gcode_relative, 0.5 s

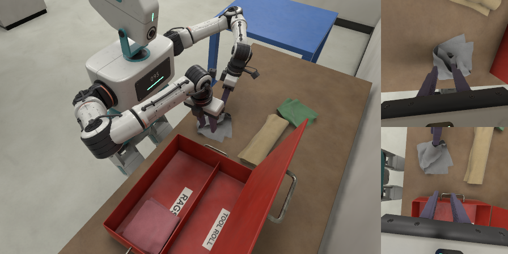R 422 -36 189, 5 23 -97, 100 -1 5, 35. L 364 182 84, -8 -24 -97, 29 -93 21, 39. Base. Camera 715 -578 904, -37 53 -76, 82 57 1

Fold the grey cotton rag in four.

T1 G91 G1 X-12.3 Y-31.4 Z18.3 A12.7 B-0.3 C-1.3 S38.0
T2 G91 G1 X28.7 Y-14.8 Z10.6 A5.2 B-1.4 C3.9 S45.2
